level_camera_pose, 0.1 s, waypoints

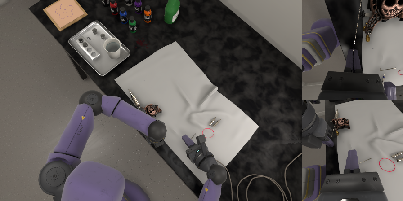R 134 976 198, -47 47 75, 85 0 53, 0. L 19 1021 210, -3 100 8, 91 -1 42, 1. Camera 1034, 1 94 33, 100 -1 0
R533744299453547575585500553000 L505755302497600508591499542001

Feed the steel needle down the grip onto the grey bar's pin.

R534744299453547575585500553000 L505755302497600508591499542011
